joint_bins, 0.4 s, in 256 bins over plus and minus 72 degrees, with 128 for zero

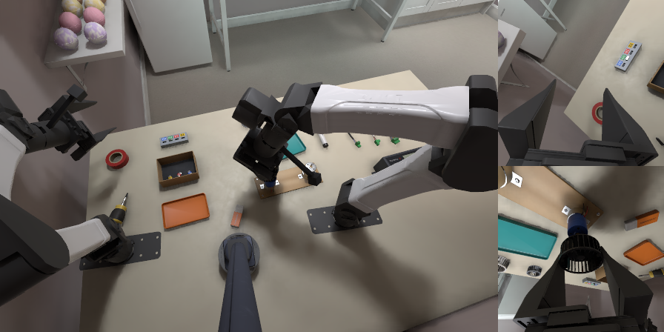R joints 57 -15 125 52 91 1, 192 -101 90, 19 26 -95, -82 57 0, 59. L joints -27 -26 135 34 53 95, 361 303 175, 70 -31 -64, -70 -44 -56, 75. Camera -94 -10 628, 49 -7 -87, -15 -99 0

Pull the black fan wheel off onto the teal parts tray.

128 128 127 131 128 128 165 128 128 128 128 128 128 255
